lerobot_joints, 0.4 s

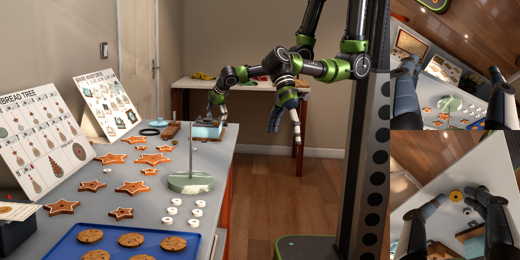R joints -6 6 75 -33 -54 -123, 543 -220 871, 0 0 -100, -80 60 0, 34, tips 0 -26 146, 12 25 147, -12 25 147. L joints 30 -9 109 -40 -94 -102, 336 446 983, 0 0 -100, -39 92 0, 126, tips 0 75 145, 12 -74 147, -12 -74 147. Torso joints 816. Base. Camera 574 1664 1302, 4 -97 -25, -100 -4 1
{"right_j1.pos": -6.1, "right_j2.pos": 5.8, "right_j3.pos": 74.5, "right_j4.pos": -33.2, "right_j5.pos": -53.5, "right_j6.pos": -123.2, "right_grip.pos": 27, "right_thumb_x.pos": 0.0, "right_thumb_y.pos": -25.8, "right_thumb_z.pos": 145.9, "right_index_x.pos": 11.5, "right_index_y.pos": 24.9, "right_index_z.pos": 146.9, "right_middle_x.pos": -11.5, "right_middle_y.pos": 25.0, "right_middle_z.pos": 146.9, "left_j1.pos": 29.6, "left_j2.pos": -8.7, "left_j3.pos": 109.3, "left_j4.pos": -39.7, "left_j5.pos": -93.7, "left_j6.pos": -102.0, "left_grip.pos": 100, "left_thumb_x.pos": 0.0, "left_thumb_y.pos": 75.2, "left_thumb_z.pos": 145.4, "left_index_x.pos": 11.5, "left_index_y.pos": -74.1, "left_index_z.pos": 146.5, "left_middle_x.pos": -11.5, "left_middle_y.pos": -74.1, "left_middle_z.pos": 146.5, "t1.pos": 816.0, "forward.pos": 0.0, "left.pos": 0.0, "turn_left.pos": 0.0}

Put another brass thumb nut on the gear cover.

{"right_j1.pos": -6.0, "right_j2.pos": 5.9, "right_j3.pos": 74.3, "right_j4.pos": -33.4, "right_j5.pos": -53.3, "right_j6.pos": -123.0, "right_grip.pos": 19, "right_thumb_x.pos": 0.0, "right_thumb_y.pos": -20.3, "right_thumb_z.pos": 145.9, "right_index_x.pos": 11.5, "right_index_y.pos": 19.4, "right_index_z.pos": 146.9, "right_middle_x.pos": -11.5, "right_middle_y.pos": 19.4, "right_middle_z.pos": 146.9, "left_j1.pos": 29.6, "left_j2.pos": -8.7, "left_j3.pos": 109.3, "left_j4.pos": -39.7, "left_j5.pos": -93.7, "left_j6.pos": -102.0, "left_grip.pos": 100, "left_thumb_x.pos": 0.0, "left_thumb_y.pos": 75.2, "left_thumb_z.pos": 145.4, "left_index_x.pos": 11.5, "left_index_y.pos": -74.1, "left_index_z.pos": 146.5, "left_middle_x.pos": -11.5, "left_middle_y.pos": -74.1, "left_middle_z.pos": 146.5, "t1.pos": 816.0, "forward.pos": 0.0, "left.pos": -0.1, "turn_left.pos": 0.0}
